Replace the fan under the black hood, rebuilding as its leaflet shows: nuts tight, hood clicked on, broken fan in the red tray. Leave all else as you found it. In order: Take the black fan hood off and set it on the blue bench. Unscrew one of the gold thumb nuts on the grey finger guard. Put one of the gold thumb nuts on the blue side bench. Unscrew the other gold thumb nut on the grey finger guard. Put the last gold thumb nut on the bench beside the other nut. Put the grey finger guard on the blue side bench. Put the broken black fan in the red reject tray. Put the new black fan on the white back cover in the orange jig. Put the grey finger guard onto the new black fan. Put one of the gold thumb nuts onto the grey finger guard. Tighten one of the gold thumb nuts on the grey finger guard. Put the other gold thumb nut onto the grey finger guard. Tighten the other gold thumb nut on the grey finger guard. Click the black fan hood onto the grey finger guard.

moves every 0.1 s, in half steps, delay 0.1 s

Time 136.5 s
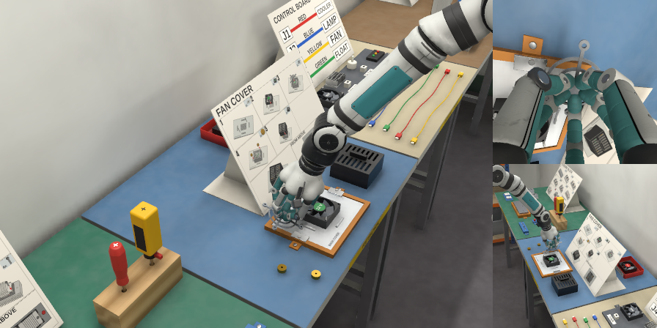C536 R528711496468595506459480589009t500487646i512496645m507510645r493510645l488496645e616575477

R574488547504448456500
R556498535500446455500
R536510524499446467500
R520512513500460482500
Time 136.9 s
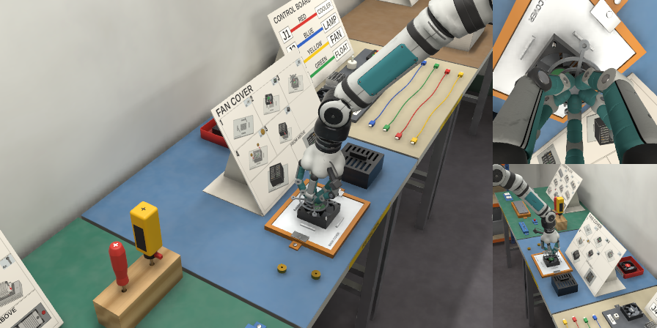C536 R542710504491600501427493568009t500487646i512496645m507510645r493510645l488496645e617575481

R509504504500482492500
hold
hold
hold
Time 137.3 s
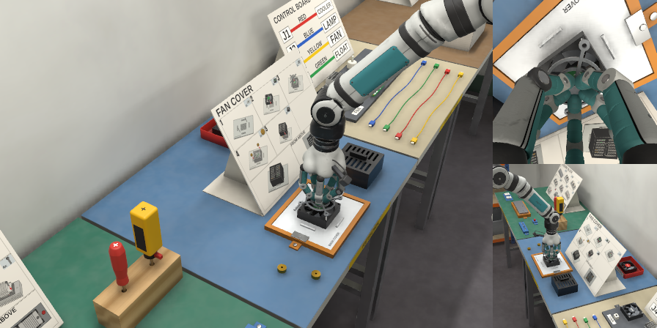C536 R545711506500600500416500554009t500487646i512496645m507510645r493510645l488496645e615578482

R500500498502496500500
R500502498502492500500
R500504498
R502504500t500514492i484503491m490485489r511487490
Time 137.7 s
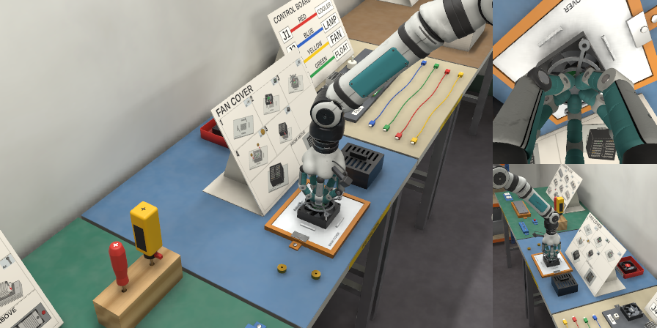C536 R544712506500600501414500551009t500487646i512496645m507510645r493510645l488496645e614578482

R502504500
R502506498
R502508498
R504510499
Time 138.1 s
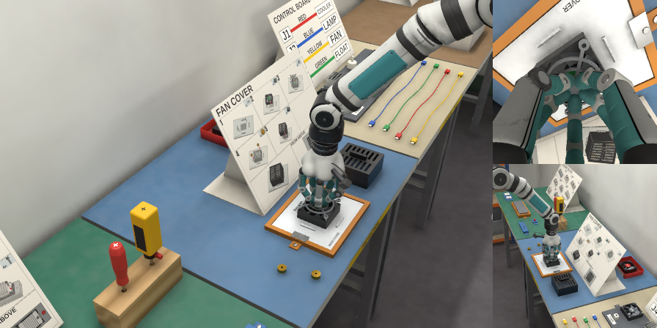C536 R544714506500600501414500551009t500486646i513495645m507510645r493510645l488496645e614579482

R502508500
R502506500
hold
R502502498
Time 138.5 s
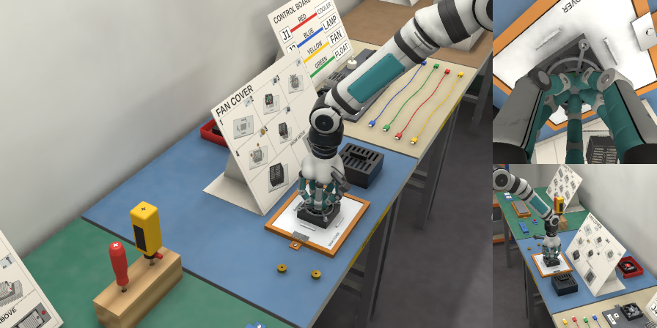C536 R544716506500600501414500551009t500486646i513495645m508510645r493510645l488496645e613580483

hold
Rt500514491i483503490r510487490l518503489
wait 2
Rt500508496i491502495m495492495r505493495l510502495
R504500499t500500501i500501500m500500501r501500500l501500500
Rt500499500i501500500m500501500r500501500l499500500
Rm500501500
Rt500499499i500499499m500501499r500500499l500500499
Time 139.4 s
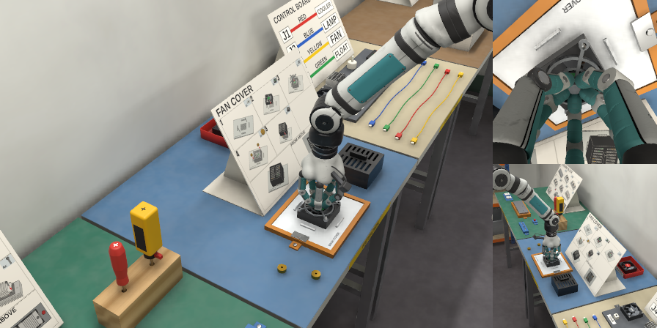C536 R544716506500600501414500551012t500485647i514495646m508511646r492511646l486495646e613580483

R502498500i501499499m501501499r500501499l499500499
Rt500495500i505498500m503504500r497504500l495498500
Rt500492500i510497501m506508501r494508501l491497500
Ri507498501l493498501
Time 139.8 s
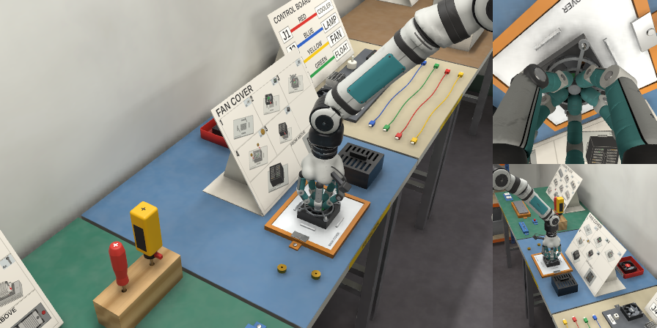C536 R544716506500600500414500551019t500481646i517494645m510513645r490513645l483495645e613580483

R502490498500492500500i504499501r497505501
R502474498500474500500t500498501
R503466495501454504500i501500501
R502474480505432513500
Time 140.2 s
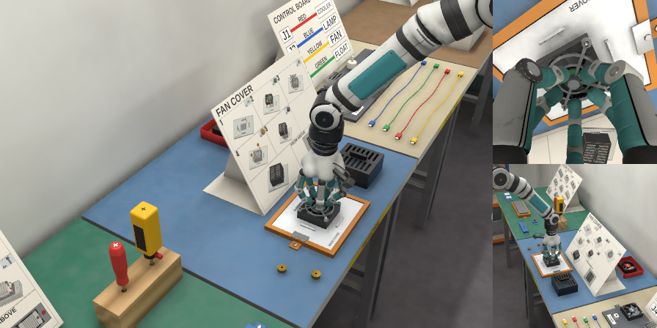C536 R544713506499600501408499539032t500476646i523492646m514519646r486519646l478493646e614579482

R500486461509418523500l499499500
R499496440515418532500
R497502423519424535500
R494506407521430527500
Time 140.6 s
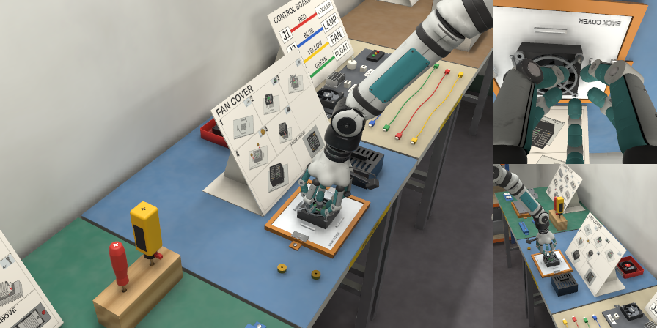C536 R543711496479598504404480479032t500475647i523492647m514520646r486519646l477492646e619572477

R492510398522430513500
R490512397523420499500
R490512406521416486500
R491510420516424473500
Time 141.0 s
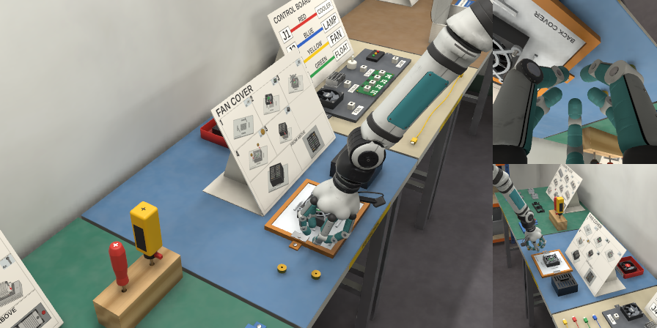C536 R540713474471595504434483427032t500475647i523492647m514520646r486519646l477492646e619570467

R493508431510434465500
R492506443504444464500
R494504454499454469500
R498502473496472481500
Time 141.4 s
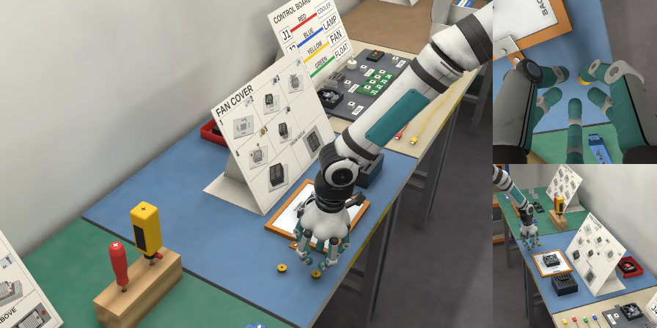C536 R538715459494600502474500403032t500475647i523492647m514520646r486519646l477492646e612576460

hold
hold
hold
R499520496
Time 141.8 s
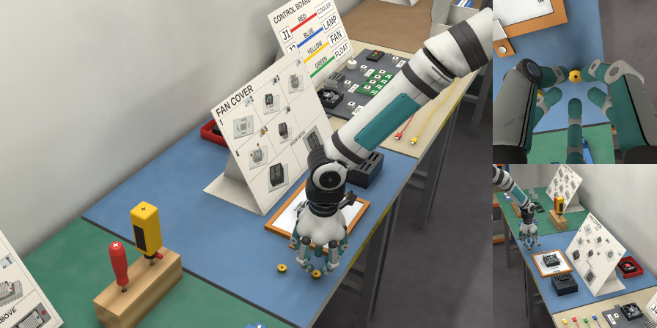C536 R538716457500600500482500402032t500475647i523492647m514520646r486519646l477492646e610580459

R497542493
R499544496
R502532498
R504516501
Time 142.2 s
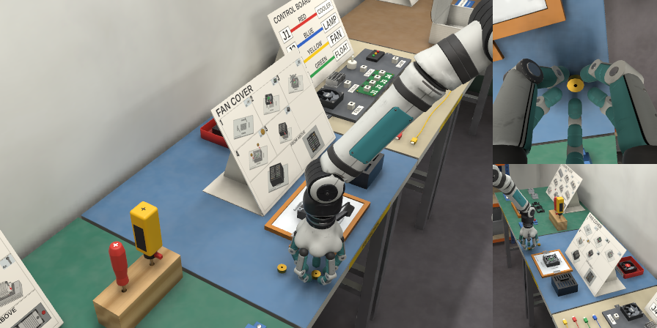C536 R538725456500600500482500402032t500475647i523492647m514520646r486519646l477492646e606585458

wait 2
R502498498
Rt500502500i498501500r500500501
Rt500505500i495502500m497497501r502497501l504502501
R504498499t500509500i494502500m495494500r504494500l507503500
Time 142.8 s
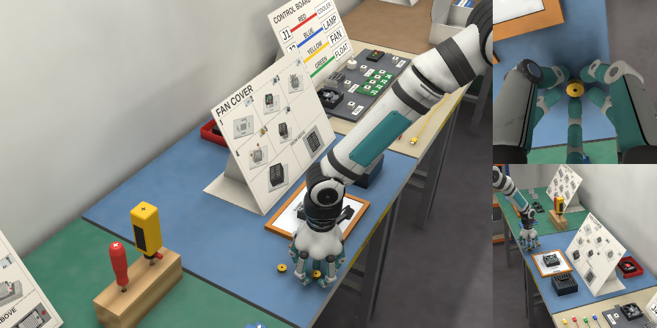C536 R538725456500600500482500402032t500477647i522493647m514520646r486520647l477492646e605585458

Rt500505500i495502500m494492500r503495500l509503500
Rt500505500i495502500m497495500r503495500l505502500
Rt500501499i498501499m499499499r501499499l501500499
R502496500500498500500t500505498i494502497m497496497r504495497l505502497
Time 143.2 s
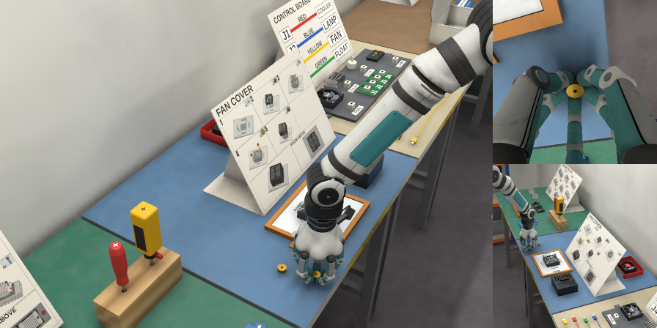C536 R538725456500600500482500402018t500483647i517495647m510514647r489514647l484495647e605585458

R502484500502484500500t500508496i490503494m494491494r507491494l510503494
R503468505502466500500t500510495i488504493m492489493r508489493l512504493
R509462525500448500500m492489493
R515462551500434500500
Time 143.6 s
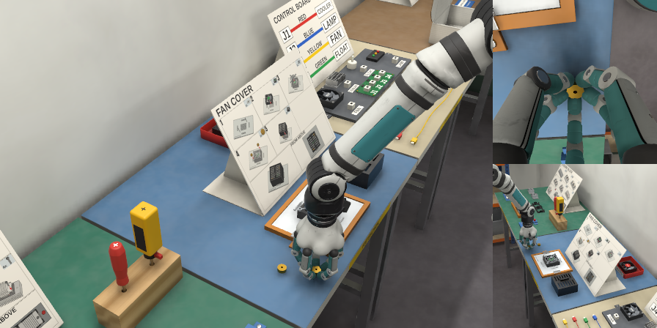C536 R539720458500600500506500400015t500485646i515495646m509513646r490513646l485496645e608582459

R520464576500434500500
R524466594500440500500r508490493
R525470598500444500500
R526474594500446498500
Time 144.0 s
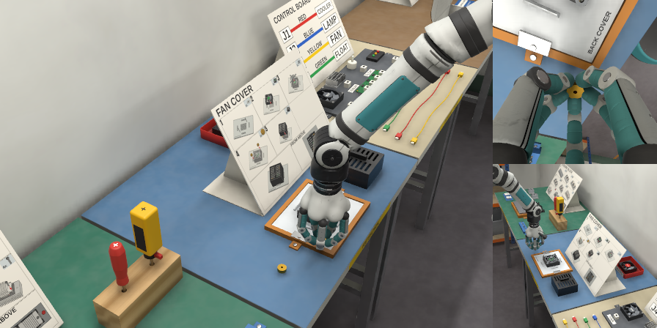C536 R543714475499600500547500412015t500485646i515495646m509513646r490513646l485496645e612577466

R523480581502446498500
R518488566502444500500
R513502544500444500500
R508512526500448500500
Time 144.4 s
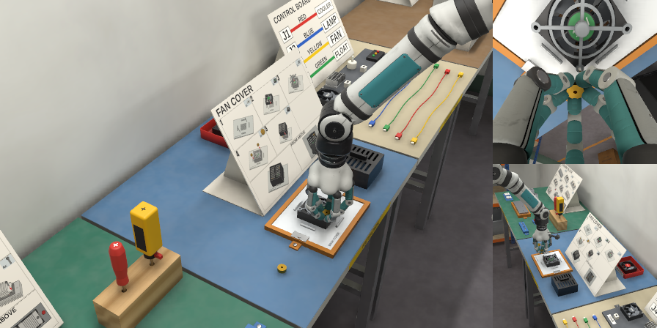C536 R547711491500600500579500439015t500485646i515495646m509513646r490513646l485496645e616574475

R506510511502466500500i490505494m492490493l511502494
hold
hold
hold
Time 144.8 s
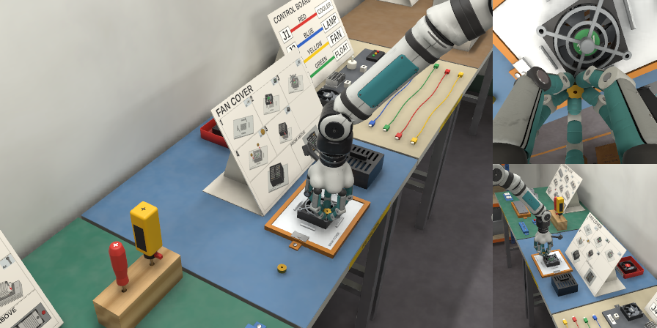C536 R547713494500600500590500456015t500485646i515495646m509513646r490513646l486495645e615575476

R502500498
R500502498
R500502498
R502502498
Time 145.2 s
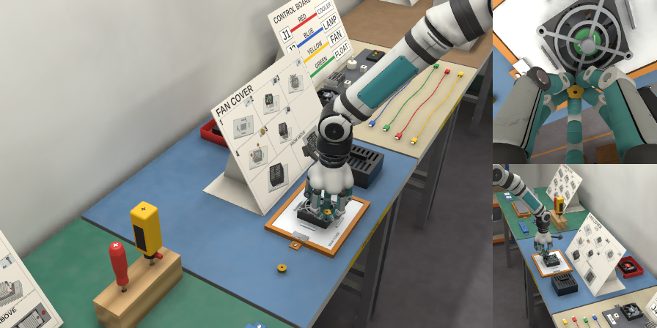C536 R547713493500600500590500456015t500485646i515495646m509513646r490513646l486495645e615576476

R504502499
R504504499
R502504500
R502504500
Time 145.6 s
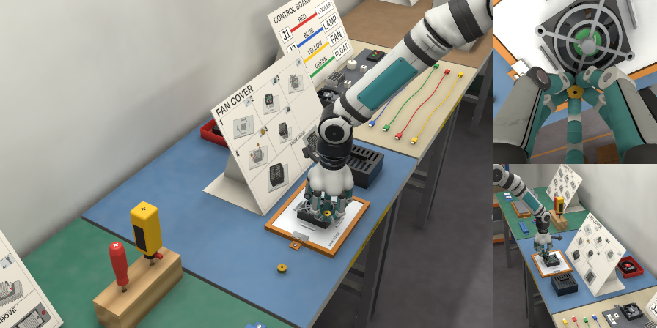C536 R547714493500600500590500456015t500485646i515495646m509513646r490513646l486495645e615576476

R502504498
R502502498t500509495i490506494r509491493l510502495
hold
hold
R502500500500544500500
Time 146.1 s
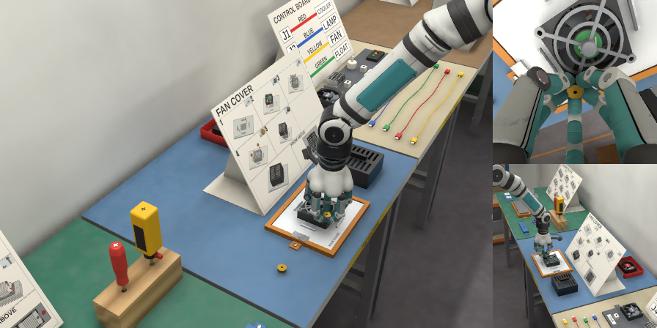C536 R547715493500600500590500456015t500485646i515495646m509513646r491513646l486495645e614577477

R502500500500586500500
R502500498500600502500
R502500498500602502500
R502500500500602500500
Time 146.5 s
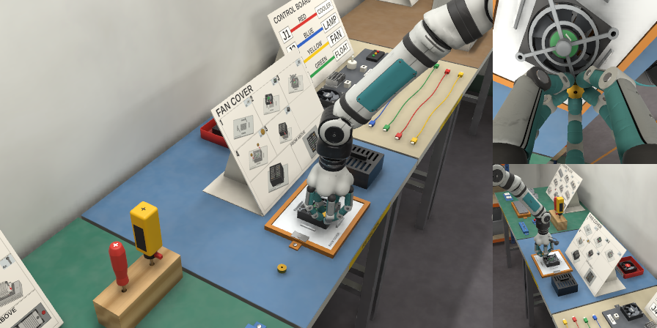C536 R547715493500600500539500408015t500485646i515495646m509513646r491513646l486496645e614577477

R502500498500604500500
R502500498500604500500
R502500498500602500500
R502500498500602500500
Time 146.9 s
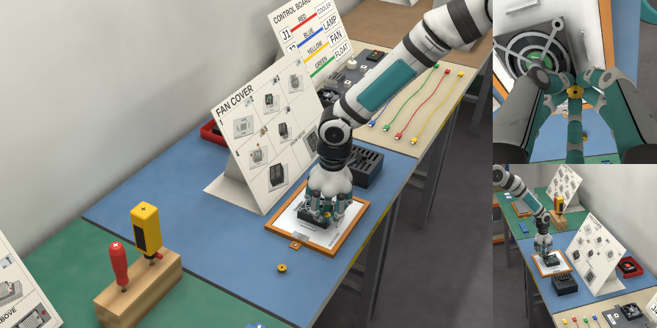C536 R547715493500600500472500404015t500485646i515495646m509513646r491513646l486496645e614577477

R502500498500602502500
R502500498500602502500
R502500498500602500500
R502500498498604500500
